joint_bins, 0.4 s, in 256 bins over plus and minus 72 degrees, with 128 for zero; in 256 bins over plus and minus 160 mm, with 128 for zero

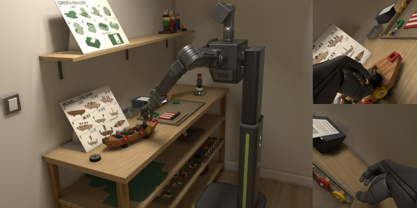R joints 91 52 -119 95 46 -39 70, 589 -265 961, 3 0 -100, 100 3 3, 20, tips 12 23 105, 20 55 105, 5 56 105, -8 34 55, -18 33 50. L joints 2 105 -47 114 8 1 78, 388 425 959, 9 -3 -100, -93 34 -10, 13, tips 13 -26 104, 20 -52 105, 6 -52 105, -9 -34 53, -19 -34 48. Torso joints 825. Base. Camera -452 1833 1574, 46 -83 -30, -88 -47 -4

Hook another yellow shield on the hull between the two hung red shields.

123 127 130 128 121 127 134 62 128 128 128 128 128 128 128 128 128 128 128 128 128 128 128 213 128 53 138 110 118 135 42 128 128 128 128 128 128 128 128 128 128 128 130 128 129 129 128 128 128 128
